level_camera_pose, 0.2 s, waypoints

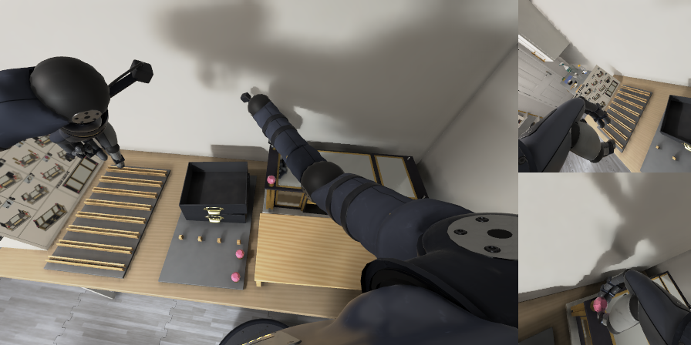R 62 624 634, -8 100 -6, 80 10 60, 18, tips 9 29 124, 25 63 125, 6 61 124, -10 43 56, -22 42 50. L -297 352 315, 0 100 -1, 82 0 -57, 29, tips 15 -25 124, 24 -68 125, 7 -69 125, -10 -40 66, -21 -39 60. Base. Head -25 52. Camera 827, 0 79 62, 100 0 0
R516656408492600494580510560018t500500500i500500500m500500500r500500500l500500500 L426588329500600499582500443029t500500500i500500500m500500500r500500500l500500500 B500500500 E500500

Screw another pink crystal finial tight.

R515656408491599494582511557003t515518495i497489496m500493497r500499500l501500500
